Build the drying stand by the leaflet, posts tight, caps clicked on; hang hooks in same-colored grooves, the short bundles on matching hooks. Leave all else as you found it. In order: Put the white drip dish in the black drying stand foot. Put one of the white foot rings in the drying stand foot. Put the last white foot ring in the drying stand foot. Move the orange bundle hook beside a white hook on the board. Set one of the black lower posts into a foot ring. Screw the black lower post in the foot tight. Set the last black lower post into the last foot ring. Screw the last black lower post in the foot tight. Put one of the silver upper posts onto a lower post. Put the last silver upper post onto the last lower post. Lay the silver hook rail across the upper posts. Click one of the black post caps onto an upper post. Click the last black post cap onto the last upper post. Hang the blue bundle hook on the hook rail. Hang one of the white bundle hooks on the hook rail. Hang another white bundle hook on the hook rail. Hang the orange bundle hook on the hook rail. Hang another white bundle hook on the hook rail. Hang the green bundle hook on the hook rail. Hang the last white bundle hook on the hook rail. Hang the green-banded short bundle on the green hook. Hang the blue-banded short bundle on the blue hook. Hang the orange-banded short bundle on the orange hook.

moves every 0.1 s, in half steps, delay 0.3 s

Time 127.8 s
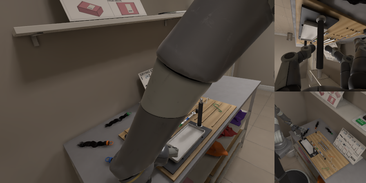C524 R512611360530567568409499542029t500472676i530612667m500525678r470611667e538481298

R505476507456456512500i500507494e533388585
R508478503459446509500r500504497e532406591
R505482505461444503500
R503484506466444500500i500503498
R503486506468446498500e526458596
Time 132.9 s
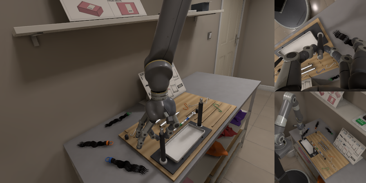C524 R513600363500600500400500506016t500479675i530598675m500519678r470595676e554441359

R502500502500600498500e492500469
R502500502500602498500
R502500502502602500500
R502500502502602500500
R502500500500600500500
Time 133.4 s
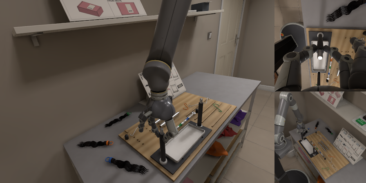C524 R513601363501600500460501592016t500479675i530594676m500518677r470594676e551441350

R502500500500600500500
R502500500502602500500
R502500500502602500500
R502500500500602500500e493510459
R502500500500602500500
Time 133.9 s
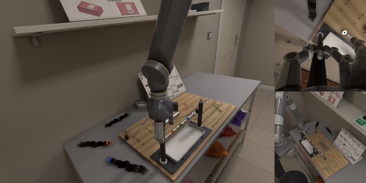C524 R513601363500600500546500589016t500479675i530594676m500518677r470594676e549443338

R500500500500600500500
R500500500502602498500
R500500500502602498500
R500500500500600500500e494520455
R500498500500594502500
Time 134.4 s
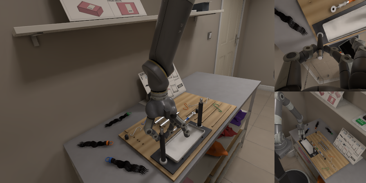C524 R513601363500600500600500509016t500479675i530594676m500519677r470594676e547447324

R500498500502558500500
hold
R500500500500502500500
hold
R500498500
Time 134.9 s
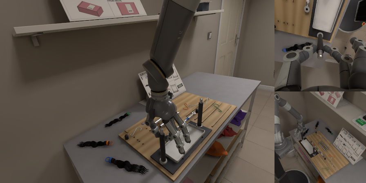C524 R513601363501600500579500438016t500479675i530594676m500519677r470594676e546451315

hold
hold
R500498500500498500500t500506498m500492497
R500498500500496500500t500499500m500499500
R500500500500492500500t500498500m500501500
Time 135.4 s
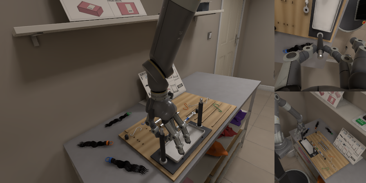C524 R513601363500600500579500438016t500479675i530594676m500519677r470594676e546451315

R500500500500486500500t500497500m500502500
R500500500500470500500t500497500m500503500
R500500500500450500500i500502499r500502499
R500500500500426500500
R502498502500406500500t500499500i500516492r500515492
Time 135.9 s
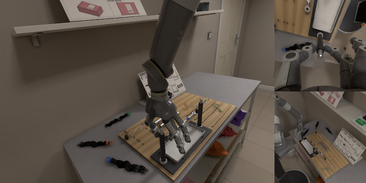C524 R513601363500600500584500446021t500477676i530594676m500521678r470594676e546450317

R502498500498398500500t500499500i500520489m500501500r500517491
R500500500498396500500r500516490
R498500500500396500500t500499500i500515489r500515490
R500500500500398500500i500511491r500513490
R500500500498398500500i500509493r500510492
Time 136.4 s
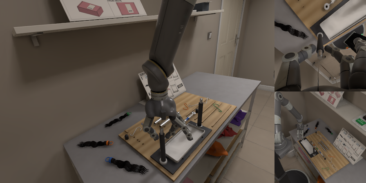C524 R514601363500600500597499525025t500475676i530610668m500523678r470609669e548445329

R500498500498398500500
R500498502498398500500
R502500500500398500500
R500500500500398500500
R500500500498398500500
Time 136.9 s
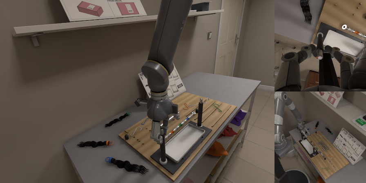C524 R513600363500600500520500598026t500474676i530625657m500524678r470624657e550442342

R500500500498398500500
R502500500500398500500e510498544
R502500500500398500500
R500500500498398498500
R500500500498398498500
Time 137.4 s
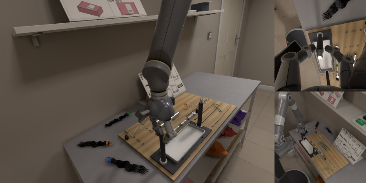C524 R513601363500600500428500569027t500474676i530624657m500524678r470624657e552441353

R500500502500398500500
R502500500500398500500
R502500500500398500500
R500500500498398500500
R500500500498398500500
